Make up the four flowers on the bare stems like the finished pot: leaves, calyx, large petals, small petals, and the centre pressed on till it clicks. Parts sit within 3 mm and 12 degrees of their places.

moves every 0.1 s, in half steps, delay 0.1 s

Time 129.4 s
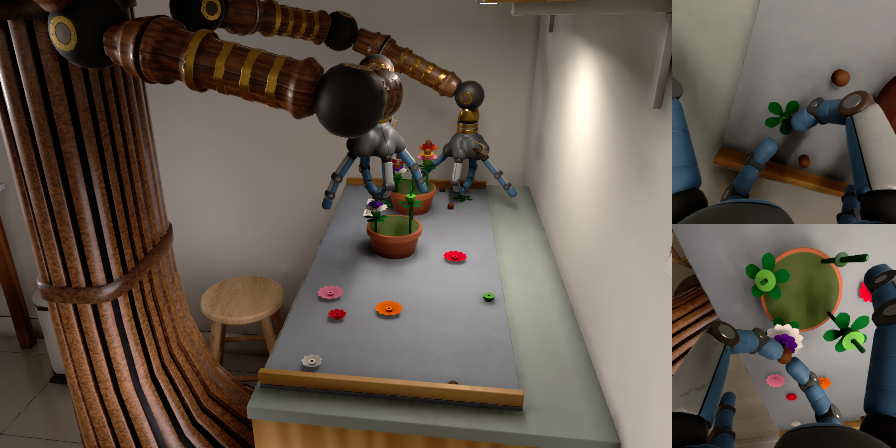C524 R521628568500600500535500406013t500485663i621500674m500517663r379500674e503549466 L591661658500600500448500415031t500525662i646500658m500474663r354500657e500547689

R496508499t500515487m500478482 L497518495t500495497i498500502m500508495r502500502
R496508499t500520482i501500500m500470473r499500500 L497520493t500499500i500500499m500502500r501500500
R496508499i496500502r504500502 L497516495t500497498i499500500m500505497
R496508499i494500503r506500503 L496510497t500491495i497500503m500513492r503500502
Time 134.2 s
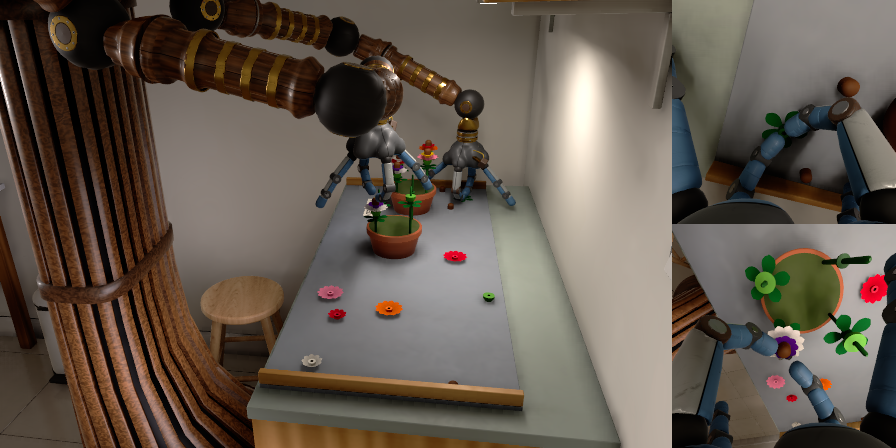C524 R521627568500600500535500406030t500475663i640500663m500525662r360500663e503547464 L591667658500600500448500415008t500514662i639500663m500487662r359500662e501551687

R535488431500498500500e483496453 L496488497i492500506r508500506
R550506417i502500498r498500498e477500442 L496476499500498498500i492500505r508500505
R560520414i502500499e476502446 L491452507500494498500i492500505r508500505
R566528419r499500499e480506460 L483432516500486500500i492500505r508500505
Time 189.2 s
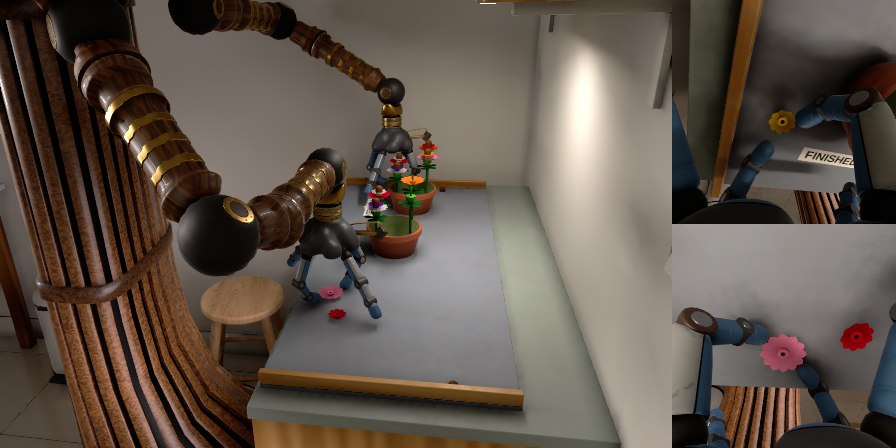C524 R493665523500600500422500437057t500462669i646500658m500539669r354500657e459584426 L540661674502599488581491443043t500531662i646500657m500468663r357500660e455542722

R496502499t500506494m500495494
R496502499t500505495m500495495
Rm500495497
Rm500496499
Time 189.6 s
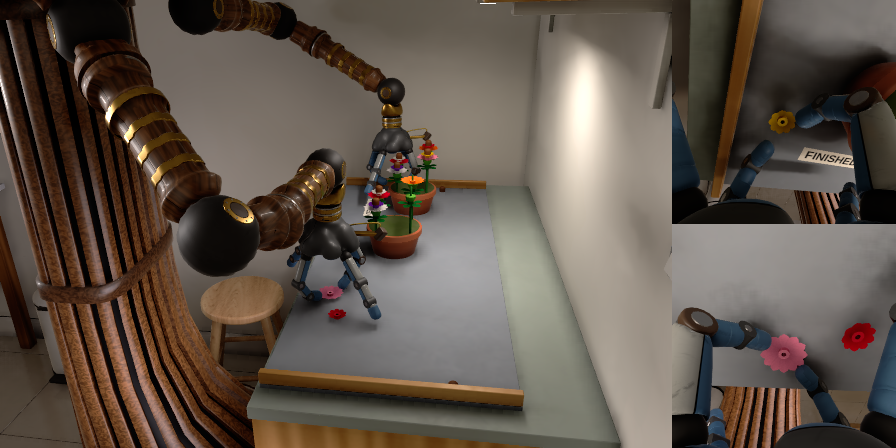C524 R493666524500600500422500437046t500468663i646500658m500533663r354500657e459585426 L540661674502599488581491443043t500531662i646500657m500468663r357500660e455542722

Rm500494500
Rt500500501m500499500
Ri498500502m500497498r502500502
Rt500502499i493500506m500495496r507500506
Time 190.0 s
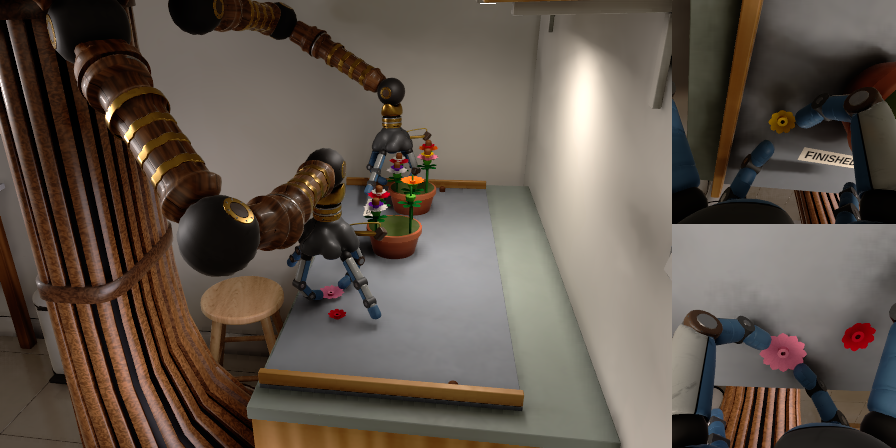C524 R493666524500600500422500437045t500466665i645500658m500531663r354500658e459585426 L540661674502599488581491443043t500531662i646500657m500468663r357500660e455542722

Ri492500506r508500506
R498492498t500504497i492500506r508500506
R500480500i492500506m500495498r508500506
R505468505i492500505r508500505
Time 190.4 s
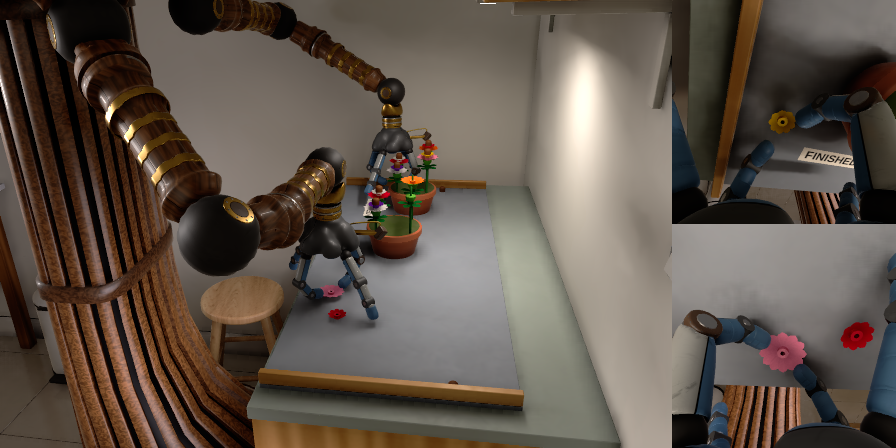C524 R493664524500600500422500437045t500466664i637500665m500530662r363500665e459584426 L540661674502599488581491443043t500531662i646500657m500468663r357500660e455542722

R512456512i492500505r508500505
R528442527500502500500i492500505r508500505e538492526
R542434539500504500500i494500504r506500504e552490541
R551432547500506500500i494500504r506500504e559484548
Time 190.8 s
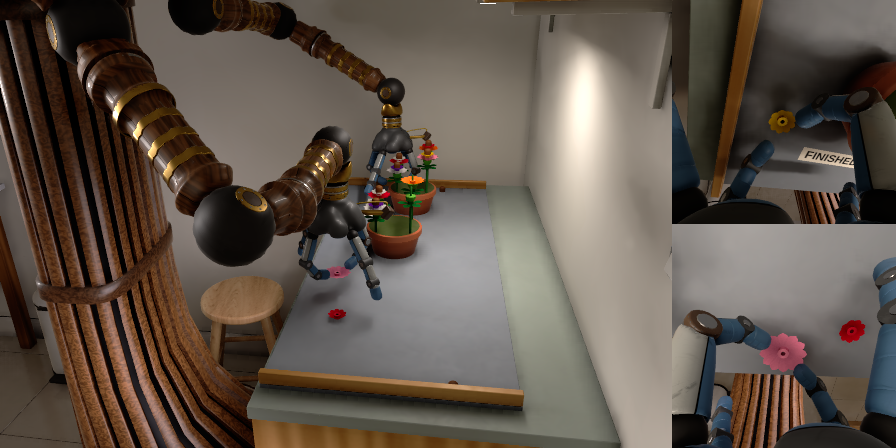C524 R500652529500600500421500439045t500466664i626500672m500530663r374500672e467581430 L540661674502599488581491443043t500531662i646500657m500468663r357500660e455542722

R553430549500508500500e562480553
R553432549500510500500e560480556
R553432549500514498500e560470554
R553430547500516498500e571434548
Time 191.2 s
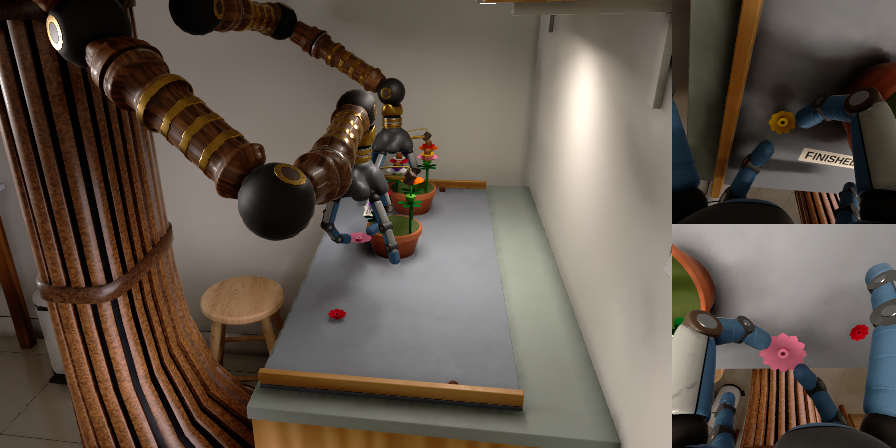C524 R512636541500600500416500445045t500466664i622500674m500530663r378500674e480576442 L540661674502599488581491443043t500531662i646500657m500468663r357500660e455542722

R553428547500516500500e568430545
R555428547500514500500
R557434550500514498500
R560444554500516498500
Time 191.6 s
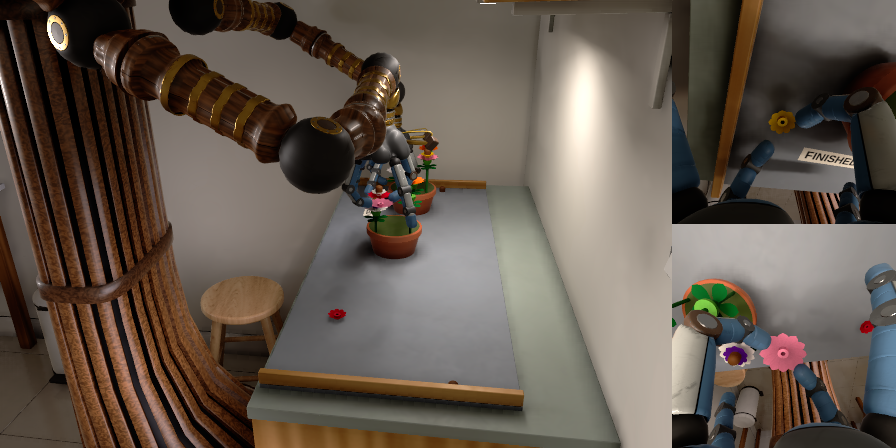C524 R523623550499600499411499454045t500466664i622500674m500530663r378500674e491565450 L540661674502599488581491443043t500531662i646500657m500468663r357500660e455542722

R564456557502514498500
R559476552502512498500
R550492542500510498500
R530506527
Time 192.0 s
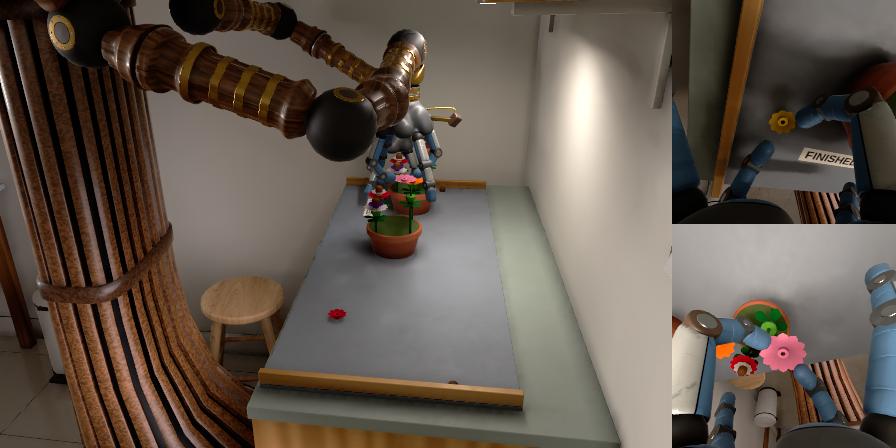C524 R537615562499600499407499464045t500466664i622500674m500530663r378500674e500558464 L540661674502599488581491443043t500531662i646500657m500468663r357500660e455542722

R513514510
R500512500
hold
hold
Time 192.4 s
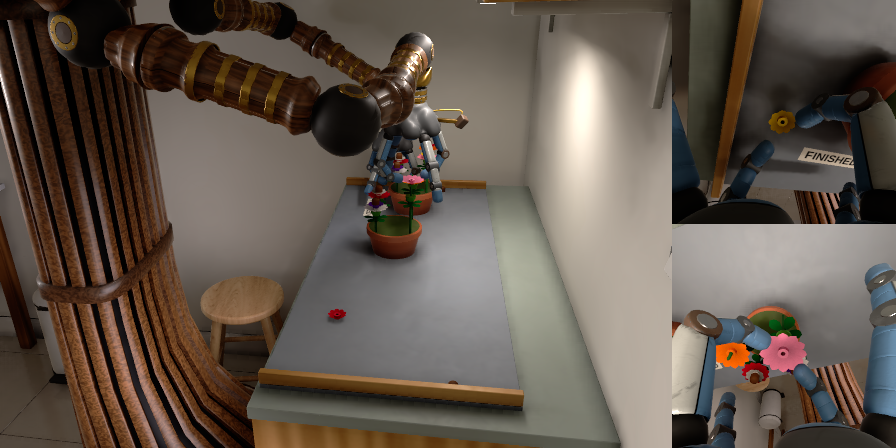C524 R540617565500600499406499465045t500466664i622500674m500530663r378500674e502558469 L540661674502599488581491443043t500531662i646500657m500468663r357500660e455542722

hold
R498504498 L498508500500504498500
R498508498 L496514497500506498500
R496508497 L496514497
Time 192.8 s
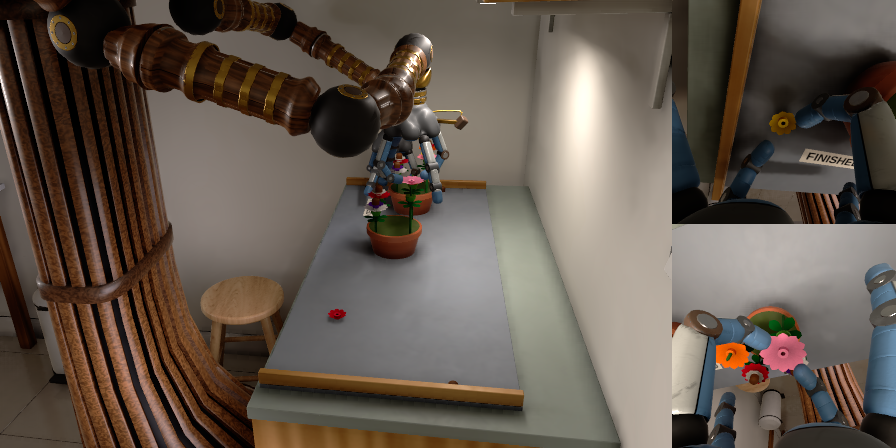C524 R540618565500600500406500465045t500466664i622500674m500530663r378500674e502558469 L540663674502599488580491441043t500531662i646500657m500468663r357500660e455543722

R496508497 L498512498
R496508497 L498508500
R498508500 L498504500
R498510500
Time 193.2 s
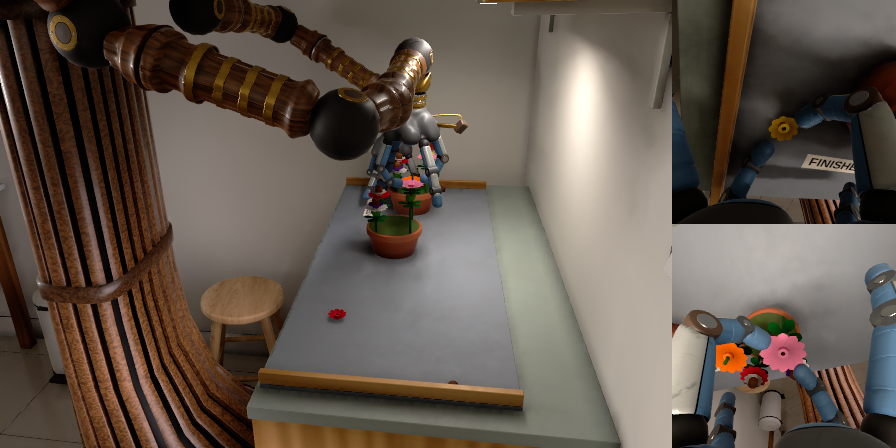C524 R540621565500600500406500465045t500466664i622500674m500530663r378500674e501559469 L540665674502599488580491440043t500531662i646500657m500468663r357500660e455544722

R496512497
R496514497
R498516498
R498514498
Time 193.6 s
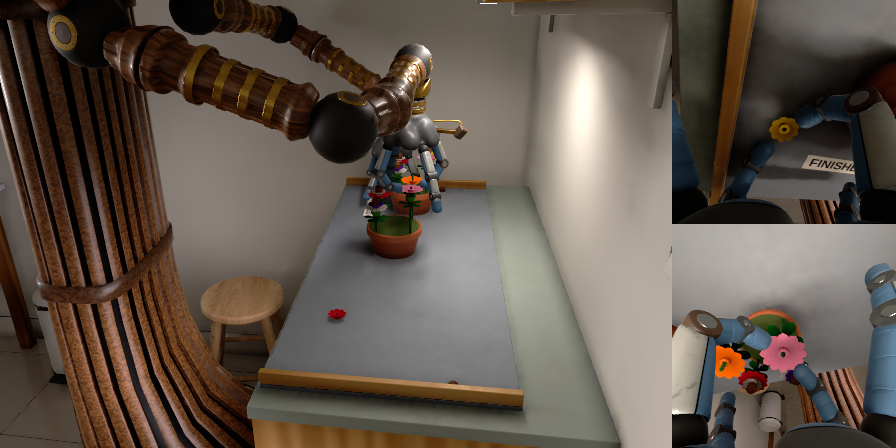C524 R540624565500600499406500465045t500466664i622500674m500531663r378500674e501561469 L540665674502599488580491440043t500531662i646500657m500468663r357500660e455544722

R498510498
hold
hold
Rt500503498i499500500m500496498r501500500 L496500499t500497501m500503500r497500497
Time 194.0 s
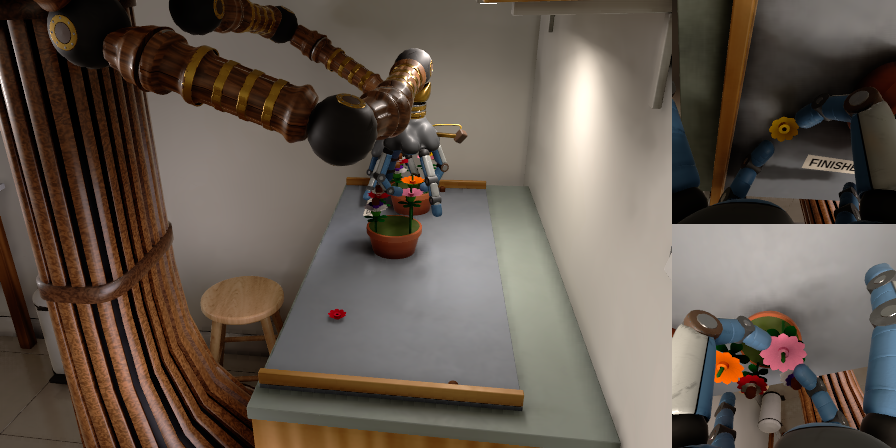C524 R540625565500600500406500465045t500467663i622500674m500531663r378500674e500561469 L540665674502599488580491441043t500531662i646500657m500468663r357500660e455544722

Rt500501499m500499499 L496502499t500495501m500505500
R496500499500502500500t500499501i501500500m500501500r499500500 L496502499t500495500m500505500
R496498499i501500500m500501500r499500500 Lt500495500m500505500r497500497
R496486497t500498503m500502500 Lt500495500m500505500
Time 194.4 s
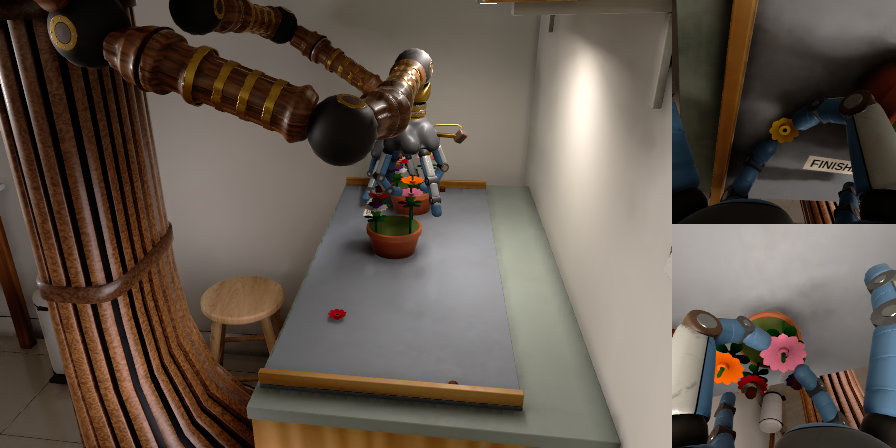C524 R540625565500600500406500466046t500466664i623500674m500532663r377500674e500561469 L540666674502599488580491441032t500525663i646500657m500474663r358500661e455545722

R497474495t500496505m500503500e502496502 Lt500495500m500506500
R490464486t500496505i509500495m500507506r491500495 Lt500499498i500500501m500503498
R478462472t500500501i515500490r485500490 Lt500497496i496500503m500505495r500500499
R464478450t500501499i514500490m500503504r483500488 Li492500506r504500503
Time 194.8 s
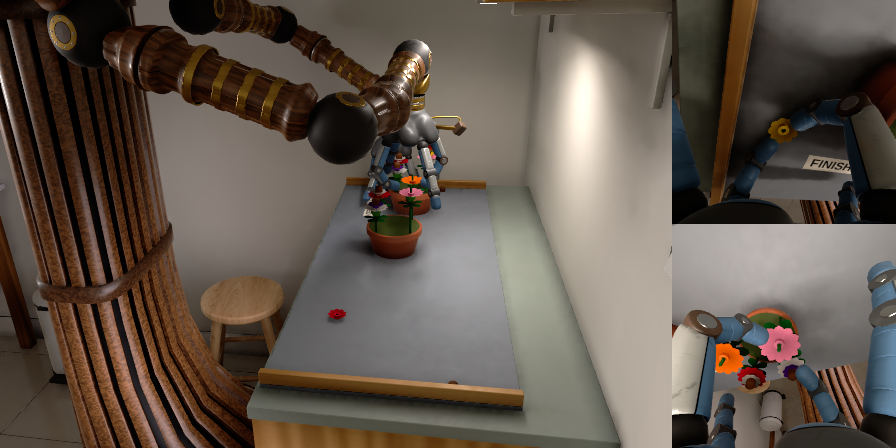C524 R539620563500600500406500466055t500462669i627500672m500537667r373500672e500560468 L540666674502599488580491441029t500524664i646500657m500475664r358500661e455545722

R451500429500502500500i512500491r488500491 L498496498t500496498i492500506m501505498r505500504
R444518420t500499500i510500492r491500493e466506422 L498488498i492500506r503500503
R444530420i507500494r494500495e464492419 L498476498t500497499i493500505m501504499r501500501
R444538422500502502500t500498501i504500496e457502424 L498456500t500498499i494500504m500503498r499500499
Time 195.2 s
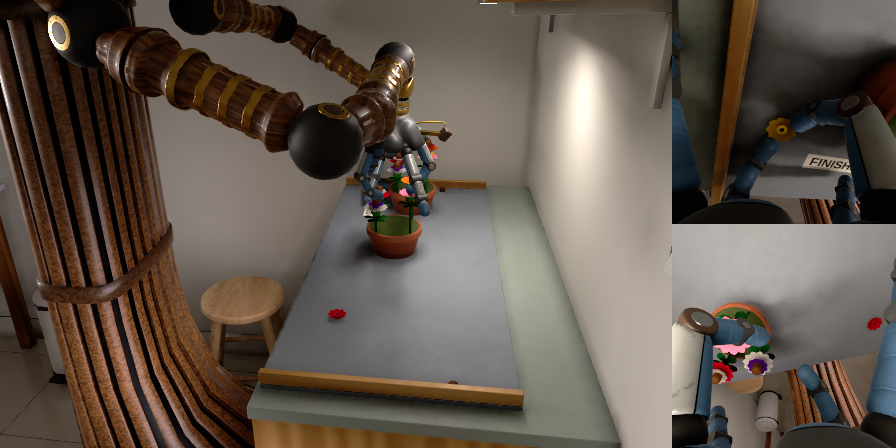C524 R529621548501600500406501467056t500463668i643500660m500538669r356500660e494561453 L540665674502599488580491440028t500523663i636500665m500476663r366500668e455544722

R445542424t500499501 L498434498i496500503r498500498
R447548425 L497414493r497500498e497456508
R449550427 L496402489r501500500e495450507
R451552427i501500500 L494398485e499444504
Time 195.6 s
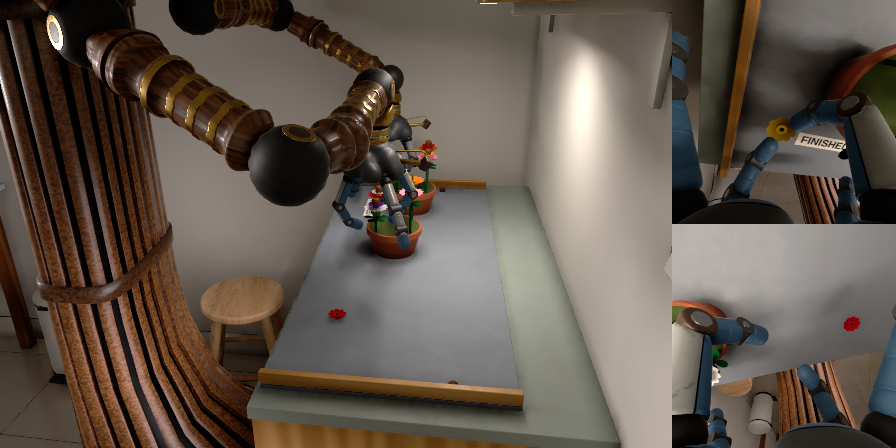C524 R517631532501600500405501467057t500462669i645500658m500538669r354500658e482564436 L540649674503599488580491441028t500523663i631500668m500476663r364500666e453536724

R453554428 L496398477r502500501e502440502
R451556429 L494404461502498502500i498500501m500504498r504500503e511448498
R451554429 L493414444t500497498i496500502r506500504e517454495
R453552428 L492436424502498502500i495500503m500505497r506500504
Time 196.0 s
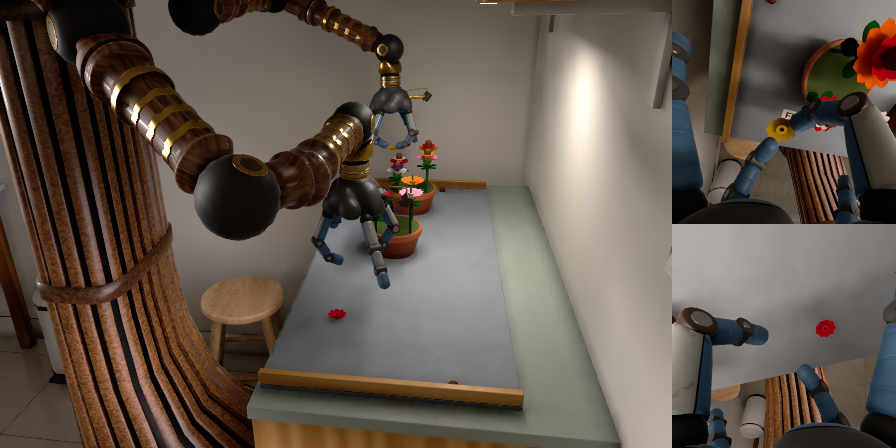C524 R506644517500600500405501467057t500462669i646500657m500538669r354500658e467569422 L538627667503599489580491441028t500523663i630500669m500476663r368500669e452523725

R456554432 L491458407502496502500i495500503r505500503
R464556448 L490474399502498502500i495500503r504500502
R475554464 L492480397504498503500i496500503
R487542482500502500500 L498480398504498501500i497500502r504500502
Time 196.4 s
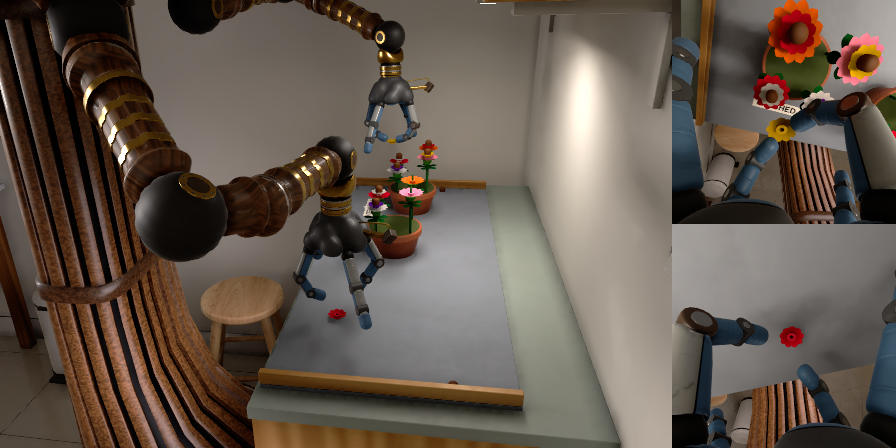C524 R497657503500600500405500467057t500462669i646500657m500538669r354500658e450572411 L536618644501600492582494443028t500523663i623500673m500476663r376500673e464515719

R493526493 L500478397504500501500
R496510497 L498478396
L496478396502500500500
L496482396502500500500
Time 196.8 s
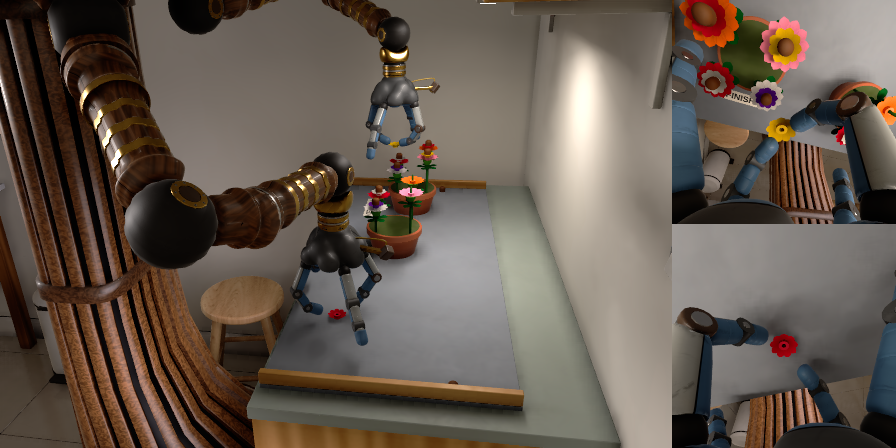C524 R497661502500600500405500468057t500462669i646500658m500538669r354500658e448573411 L537614622501600494582496443028t500523663i622500674m500476663r378500674e481512709

L496484396502500500500
L496488396502500500500
L499492394502500500500
R498500500 L503496395502500500500
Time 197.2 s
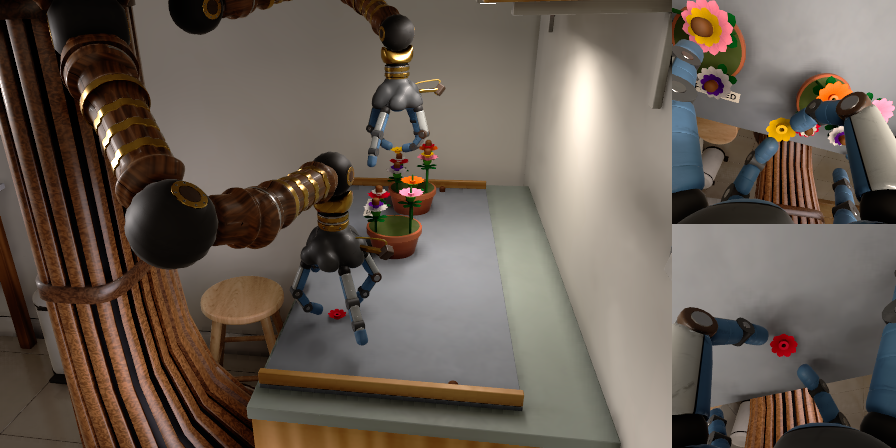C524 R497661502500600500405500468057t500462669i646500658m500538669r354500658e448573411 L536611598501600497582497443028t500523663i622500674m500476663r378500674e499512694

L504498397502500500500
L506504398502500500500
L510508400502500500500
L512516415502498500500
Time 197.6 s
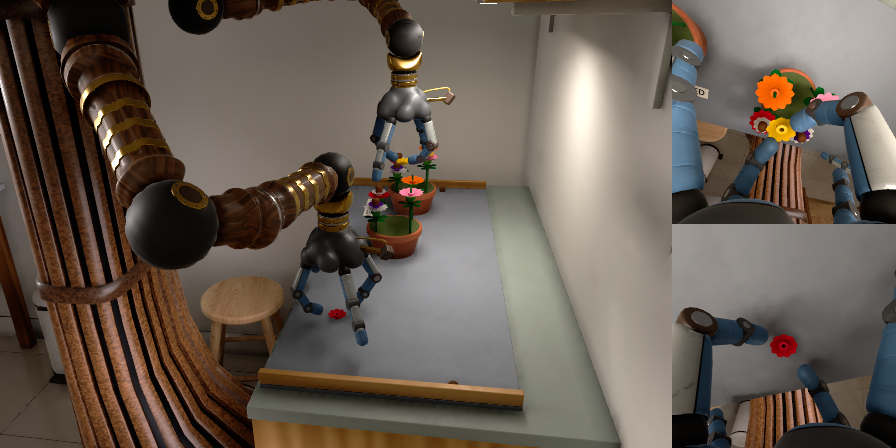C524 R497661502500600500405500468057t500462669i646500658m500538669r354500658e448573411 L538612578500600499583499444028t500523663i622500674m500476663r378500674e510513679

L513520433t500498499i501500499m499503498r499500499
L509520459500500498500i503500498m499504498r497500498
L503518482t500497498
L499510496i502500499m500504498r499500499
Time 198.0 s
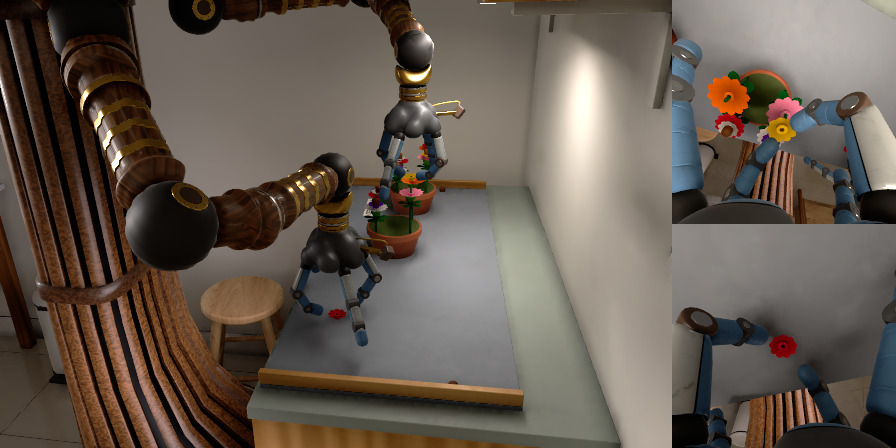C524 R497661502500600500405500468057t500462669i646500658m500538669r354500658e448573411 L540617565500600501583500444027t500523663i624500673m499476663r376500673e519517663

Lt500498499i503500499m501503498r497500499
Li505500498r496500498
L498498502500500500500i504500497r495500497
Li503500498
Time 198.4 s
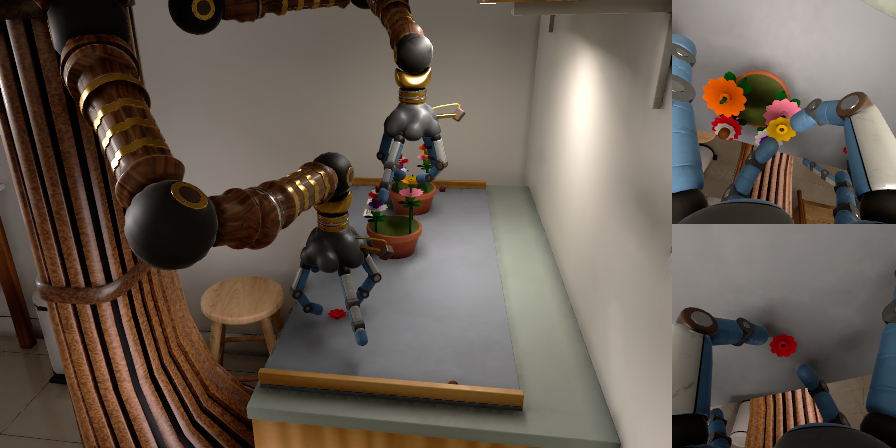C524 R497661502500600500405500468057t500462669i646500658m500538669r354500658e448573411 L540618565500600500583500444027t500523663i628500671m500476663r373500671e519517663

hold
hold
hold
R497498504 Li501500499r499500499
hold
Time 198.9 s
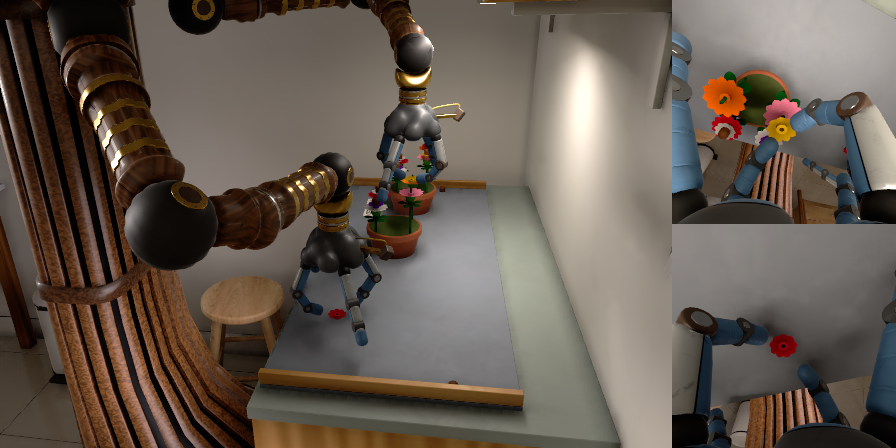C524 R496661502500600500405500468057t500462669i646500658m500538669r354500658e448573411 L540618565500600500583500444028t500523663i630500669m500476663r370500669e519517663

hold
R500500500
R500504500t500504495m500495494 L498500500
R498510500t500505494 L498504498
R498516502m500495496 L496508497
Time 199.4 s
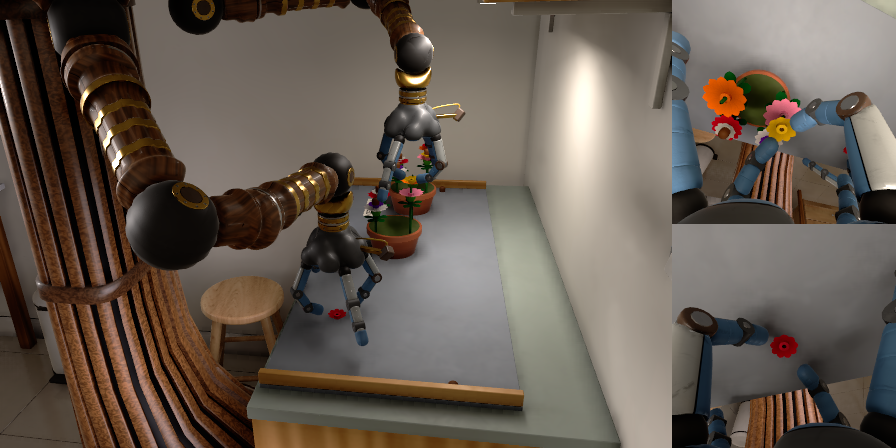C524 R497662502500600500405500468051t500465666i646500658m500535665r354500658e448574411 L540618565500600500583500444028t500523663i631500668m500476663r369500668e519518662

R498516502t500502498e499514506 L498508500
R498510502e499512504 L498508500
R498506500t500500502m500498499e501506504 L498508502
Rt500500501i497500502m500495497r503500503 L498508502
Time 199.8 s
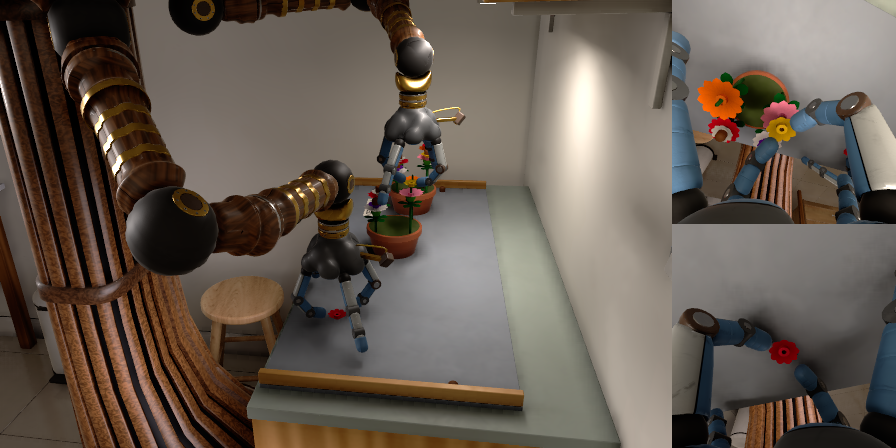C524 R497665502500600500405500468045t500467663i646500658m500532663r354500658e448576412 L540620564500600500583500444028t500523663i631500668m500476663r369500668e520519662

Rt500499500i499500500m500499499r500500499 L498512502
Rt500502498i499500501m500498499r501500501 L498512502
Rt500501499i503500498m500503502r498500498 L498510502
L498506500
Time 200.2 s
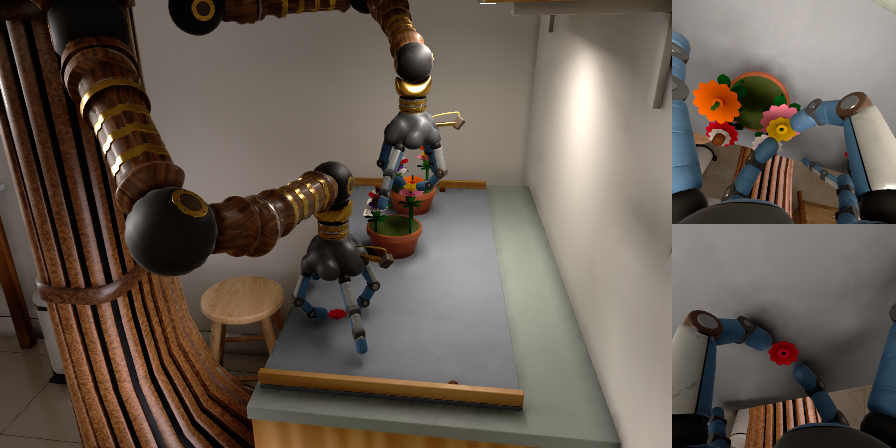C524 R497665502500600500405500468042t500468663i645500658m500529661r355500658e447576412 L540623564500600500583500444028t500523663i631500668m500476663r369500668e520521662

L498502500
Rr497500497
hold
hold
R498502502t500503500m500495500r497500497 Lt500499499m500501499
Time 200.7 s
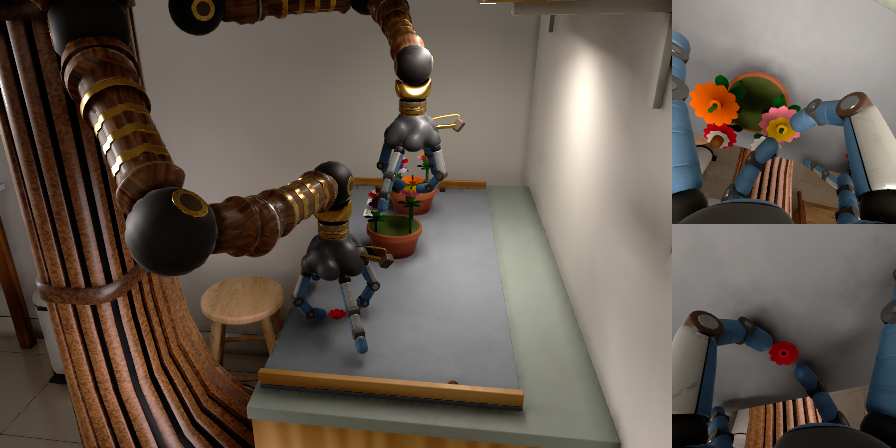C524 R497665502500600500405500468044t500468663i646500658m500532663r357500660e447576412 L540623564500600500583500444028t500523663i631500668m500476663r369500668e520521662

R498504502 Lt500501500m500501500
Rt500505500m500495500 Lm500499500
Rt500505500m500494500 L498496502t500502500m500498500
Rt500505500m500495500 L498484502t500503500m500497500
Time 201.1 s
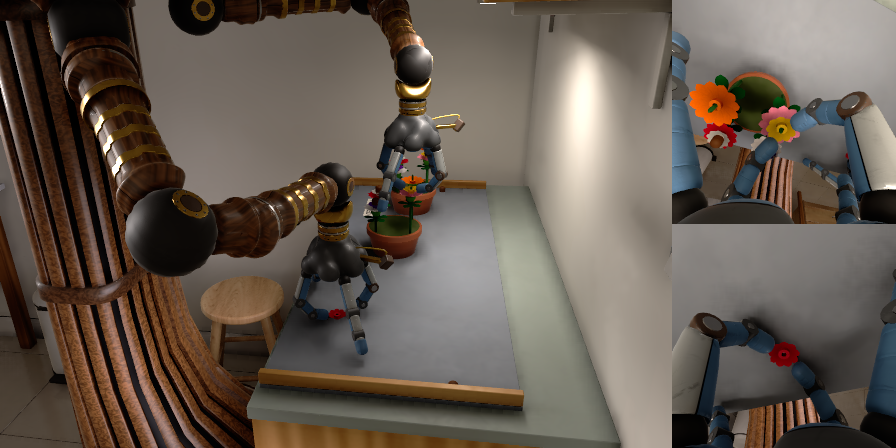C524 R497666502500600500405500468033t500473663i646500658m500526663r358500661e447576412 L540623564500600500583500444029t500524663i631500668m500475663r369500668e520521662

Rt500505500m500494499 L497472506500498500500t500506500i505500496m500494500r494500497
Rt500501499m500498498r497500497 L497460522500494500500t500506500i510500493m500494500r491500494
Rt500501498i497500502m500495496r499500499 L495458546500486500500i510500493r490500492
Rt500502498i493500506r503500503 L494466574500478500500t500502500i508500494r492500493
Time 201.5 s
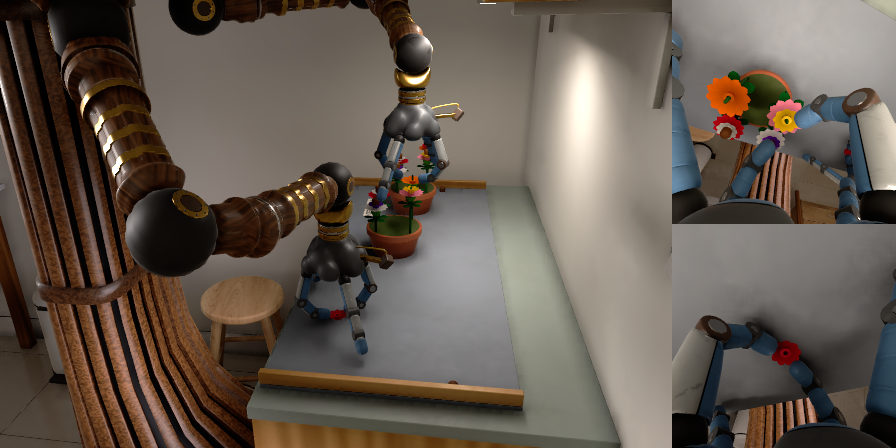C524 R497666502500600500405500468028t500475663i645500658m500523663r358500661e448576412 L540617567500600500585500447041t500530663i638500664m500470663r362500664e519518664

Rt500503498i492500507m500495498r505500504 L493478596500472500500i505500496r494500495e455490580
R500490502t500502499m500497499r505500504 L493488606500470502500i504500497r496500497
R499478504m500498499r502500502 L495492607500470502500
R502466512i501500499 L497492605500470500500i501500499
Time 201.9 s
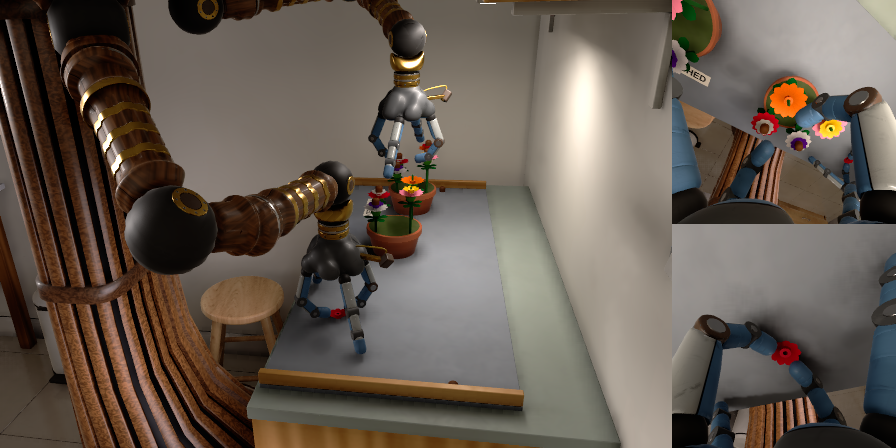C524 R497664502500600500405500468028t500475663i636500666m500523663r363500666e448575412 L539612591500600500595500469043t500532663i646500658m500468663r354500658e505513686

R510456524r499500499 L497490605502472500500
R519444546i501500499 L498488603502474500500
R528436563i499500501e568498543 L500488603500474500500i503500498
R533432574500502502500e576500555 L504488604500472500500
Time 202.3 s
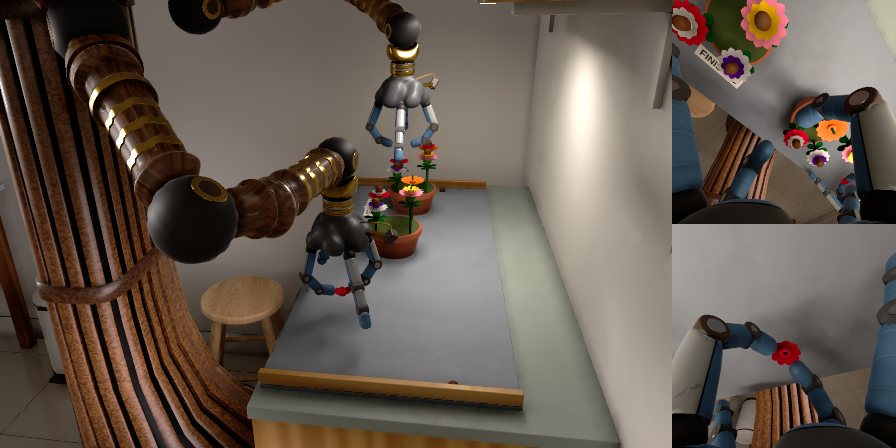C524 R501652512501600500405501468028t500475662i637500665m500523663r366500667e458573417 L540610615500600500600499490044t500532663i644500659m500468663r354500658e490509702

R534432576500504502500t500502499i498500501m500497499r497500498 L504490604502470500500i502500498
R538434577t500503498i499500500m500496498r498500499 L506494602502470500500
R539438575500502498500i499500501r500500499 L508498603500472500500
R539440575500504498500i494500504r502500501 L514502602500474500500
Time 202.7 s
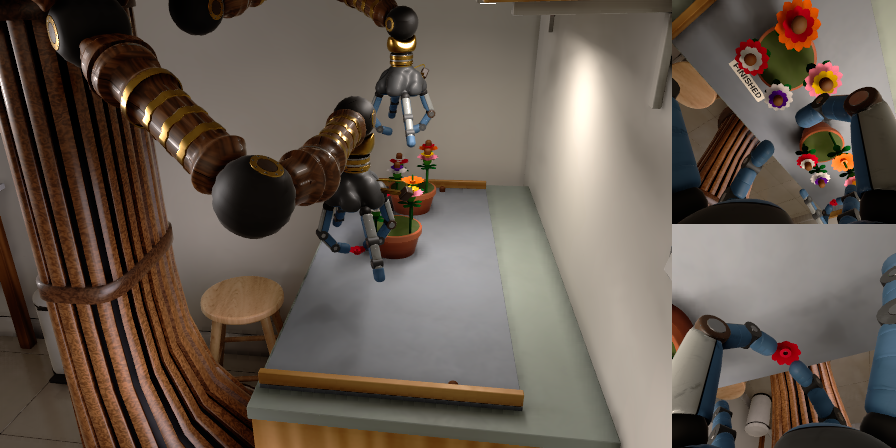C524 R509639527500600500405500470028t500475662i635500667m500523663r365500667e471571427 L541609635500600500599500510044t500532663i646500657m500468663r354500658e478508710

R540442577500504500500r501500501 L523506599502478500500
R544446578500504500500i498500501 L534510591502486500500
R546448578500504498500r497500498e558480580 L547516585
R544452580502504498500 L561522575502506498500
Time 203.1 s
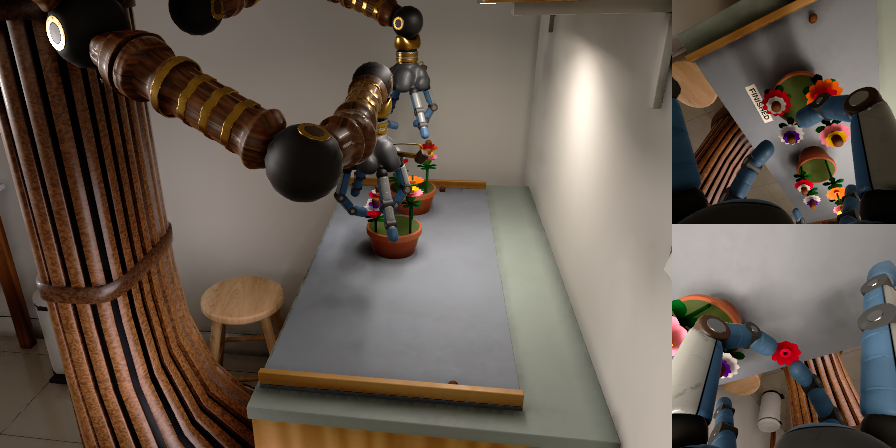C524 R519627545500600499404499473028t500475662i625500673m500523663r369500670e487566443 L548611657500600499597501524044t500532663i646500657m500468663r354500658e468509716

R543456584502504500500 L571526562502516498500
R545462584500504498500 L575536549502522498500
R547466587 L575548538500526498500
R549474587502502498500 L569560527500528498500
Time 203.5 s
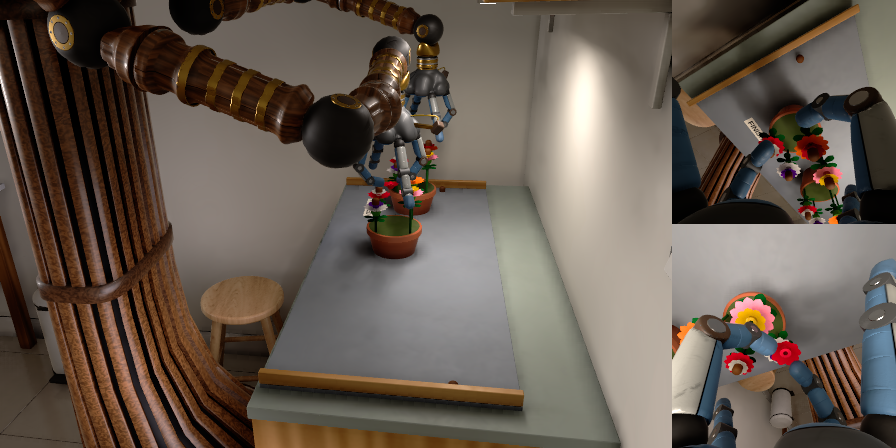C524 R531617566500600499403499476028t500476662i627500672m500523663r368500669e501558467 L567620672499600499600501509044t500532663i646500657m500468663r354500658e476518713

R551480585502502498500 L556568517502526498500
R547494574500502498500 L541576511503520496500
R539504561 L529582507503516496500
R522514538 L520588501503514496500
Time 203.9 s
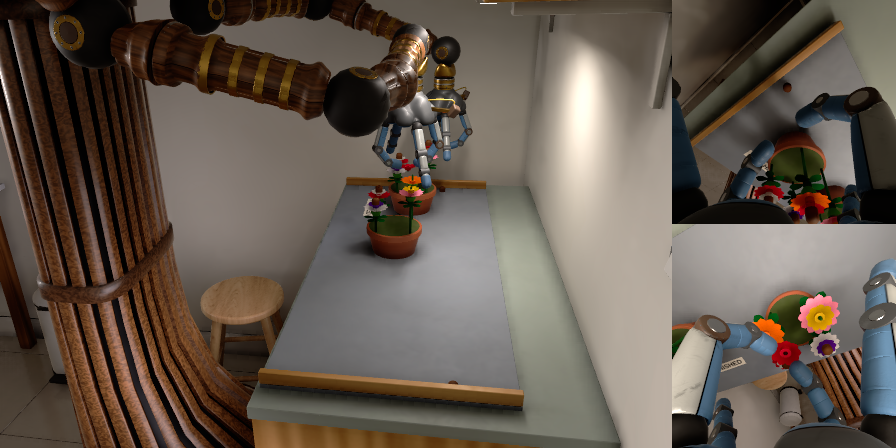C524 R541615582499600499403499478028t500476662i627500672m500523663r368500669e506553482 L577635676499600499600501494044t500532663i646500657m500468663r354500658e483527709

R510516514 L511590498503510496500
R504512499 L503582494500506498500
L497568493500504498500
R496500497 L495550495
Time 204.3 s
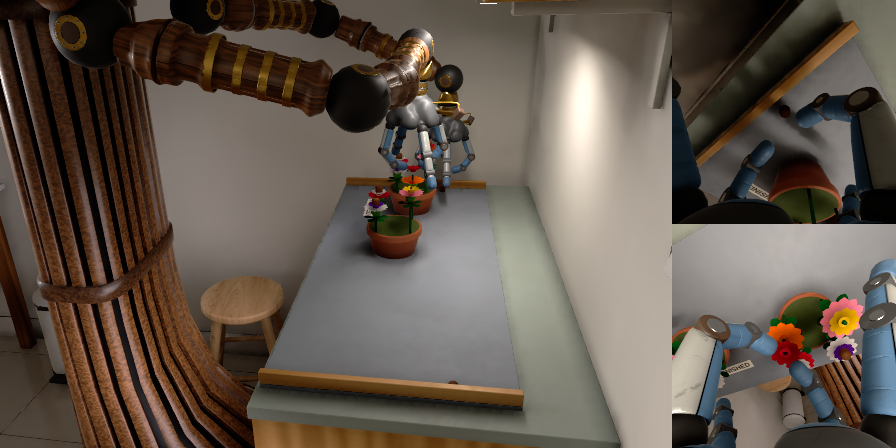C524 R544618586500600499403500478028t500476662i627500672m500523663r368500669e507553488 L579656676499600499599501487044t500532663i646500657m500468663r354500658e487542703

L494534497
L496516497
hold
hold
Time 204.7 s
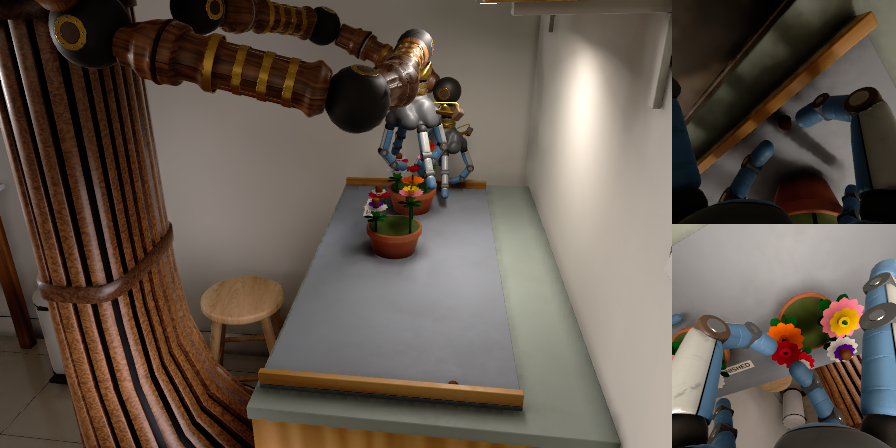C524 R544618586500600499403500478028t500476662i627500672m500523663r368500669e507554488 L579661676500600500599500487044t500532663i646500657m500468663r354500658e488544702

hold
hold
hold
R496498497 L496496497
R497496495
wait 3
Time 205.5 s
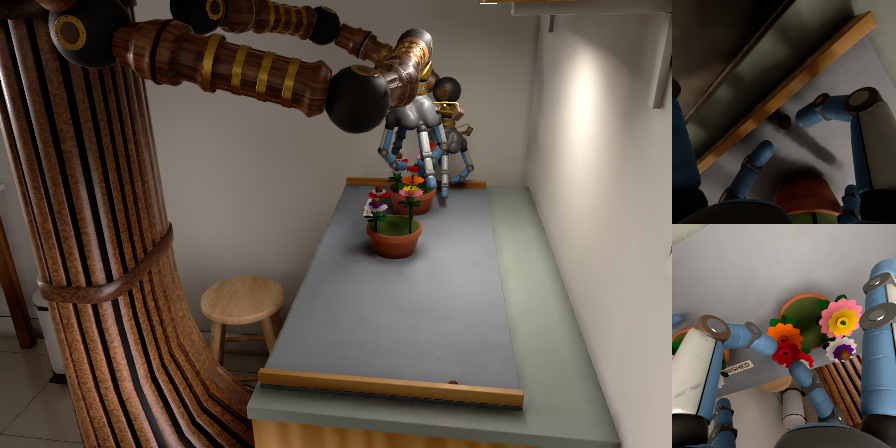C524 R544617585500600500403500478028t500476662i627500672m500523663r368500669e507554488 L579661676500600500599500487044t500532663i646500657m500468663r354500658e488544703

R498500502 L497506495t500494500m500505500
R497502506 L495516495
R497504504e498510512 L494518497t500495500m500505500
R496504499 L496514499t500496500m500505500
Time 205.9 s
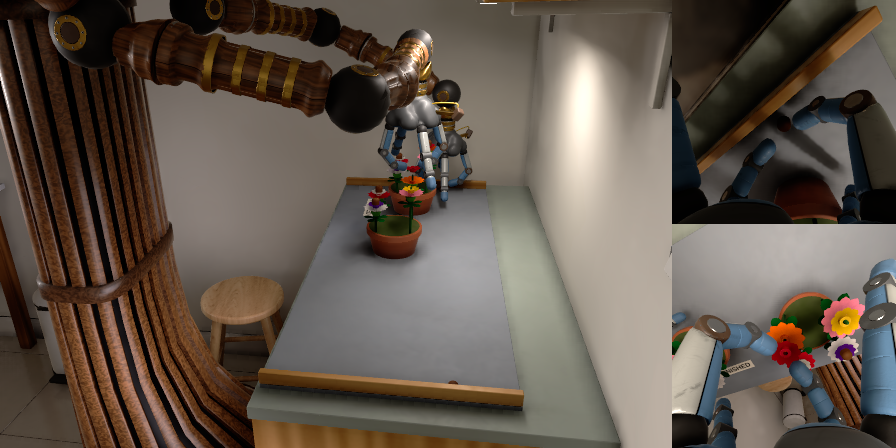C524 R544618586500600499403500478028t500476662i627500672m500523663r368500669e507554489 L578663675500600500599500487034t500526663i646500657m500472663r354500658e488545702

R496506497 L496508497t500498499i499500501m500503499r501500501
R498508498 L496504497t500497498i493500506m500505497r507500506
R498508498 Lt500500499i499500500m500501499r500500499
R496508497 Lt500498499i498500502m500503498r502500501
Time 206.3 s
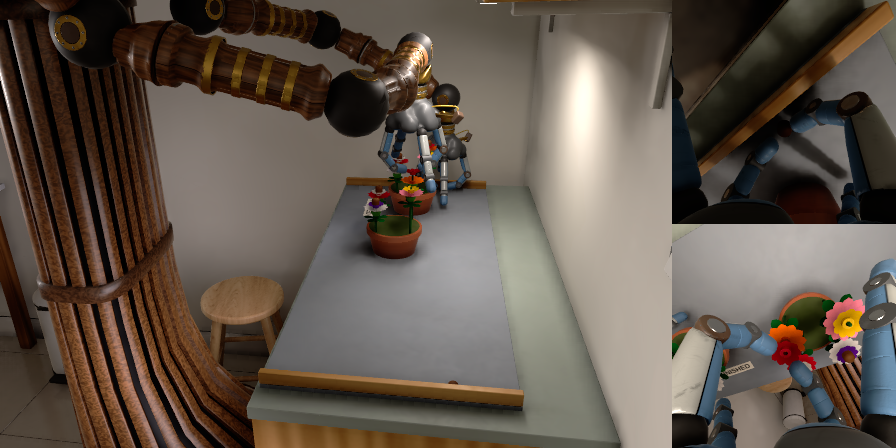C524 R544620586500600499403500478028t500476662i627500672m500523663r368500669e506556489 L578666675500600500599500487026t500523662i642500661m500477661r358500661e488547702

R496508497 Lt500498499i492500506m500503498r507500506
R498510498 Li492500506m500503499r506500505
R498510498 Lt500501502i504500496m500498503r495500496
R496508499 Lt500501501i508500494m500499501r494500495
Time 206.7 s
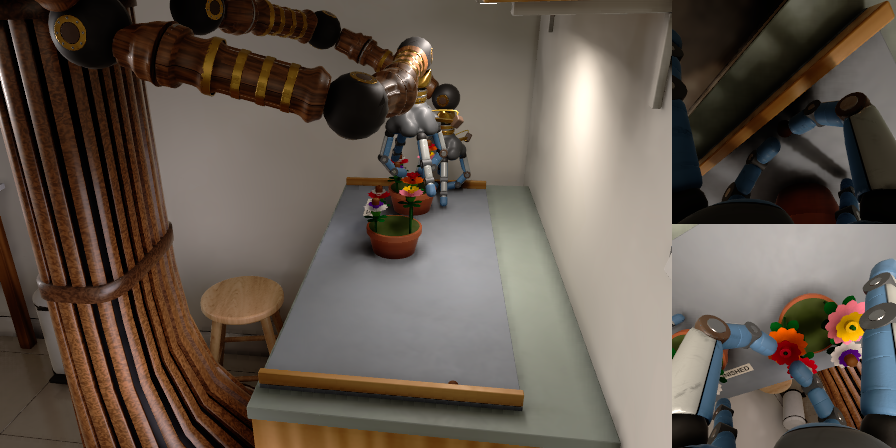C524 R544623586500600499403500478028t500476662i627500672m500523663r368500669e506557489 L578666675500600500599500487023t500522661i638500664m500479661r361500663e488547702

R496504499 Lt500501502i508500494m500498502r493500494
hold
hold
hold
Rt500502499i504500497 L498500500t500497500m500502500
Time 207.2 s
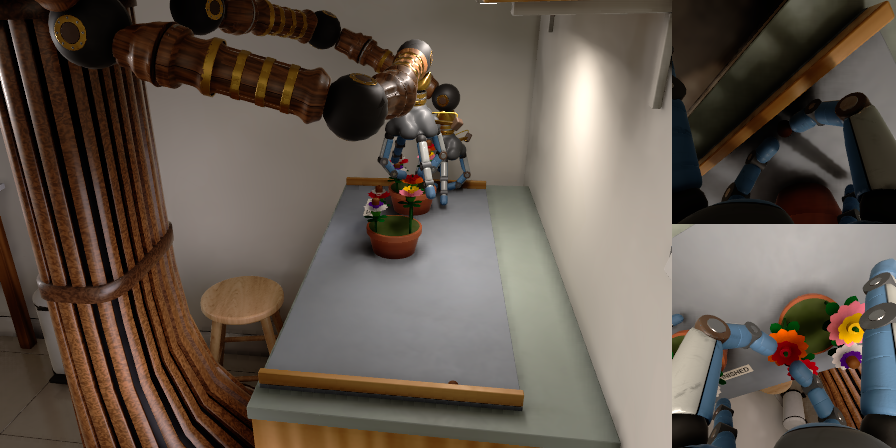C524 R544623587500600499403500478028t500476662i627500672m500523663r368500669e506557489 L578666675500600500599500487025t500523663i646500658m500478663r354500657e488547702

Rt500501499i502500499m500499499 L498502500t500495500m500505500
Rt500499500i501500500m500501500 Lt500495500
R498496498t500498500m500502500 Lt500495500m500505500
R498484498t500497500m500503500 Lt500495500m500505500
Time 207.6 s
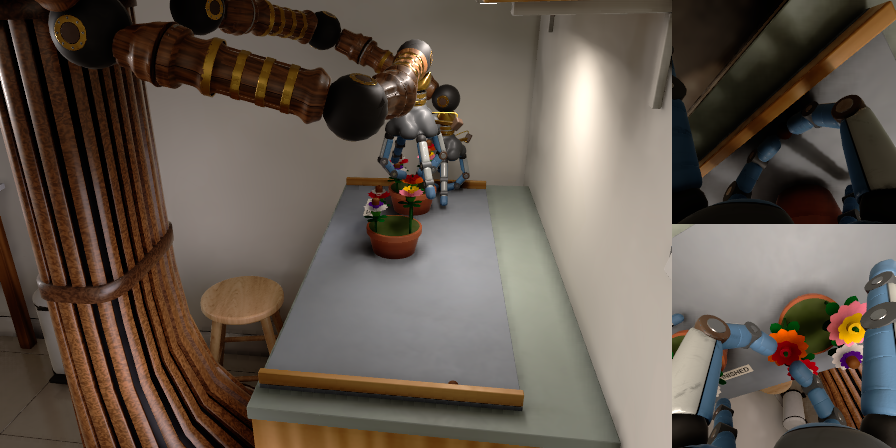C524 R544623587500600500403500478028t500475662i627500672m500523663r368500669e506557489 L578666675500600500599500487017t500518663i646500658m500481663r354500657e488548701

R497472493t500494500i508500495m500507500r495500496 Lt500499499m500501499
R494462475i513500491m500507500r493500495 Lt500498498i499500501m500503497r503500502
R491458452r490500492 Lt500497497i494500505m500505496r507500506
R490464425500498500500i509500492r491500493 Li491500507r508500506
